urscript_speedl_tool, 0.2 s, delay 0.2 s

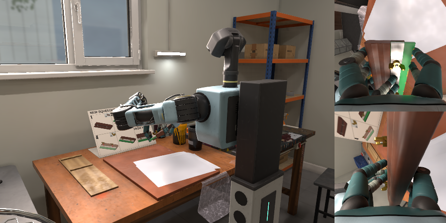R -38 403 1339, -75 67 -3, 66 73 -17, 17, tips 18 -13 129, 19 21 132, -19 21 132, -19 -13 129. L -50 396 1274, 52 84 -16, -81 54 20, 87, tips 18 51 132, 19 -52 132, -19 -51 132, -19 52 132. Base. Camera 574, 0 21 98, 100 0 0

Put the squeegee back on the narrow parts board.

speedl(in_tool([0.000, 0.000, 0.000, 0.00, 0.00, 0.00]), a=5) # right
rq_move(155) # right
set_thumb([0.000, 0.000, 0.000]) # right
set_index([0.000, 0.000, 0.000]) # right
set_middle([0.000, -0.009, 0.002]) # right
set_ring([0.000, 0.000, 0.000]) # right
speedl(in_tool([0.000, 0.000, 0.000, 0.00, 0.00, 0.00]), a=5) # left
rq_move(90) # left
set_thumb([0.000, 0.000, 0.000]) # left
set_index([0.000, 0.000, 0.000]) # left
set_middle([0.000, 0.000, 0.000]) # left
set_ring([0.000, 0.000, 0.000]) # left
set_base([0.000, 0.000, 0.00])
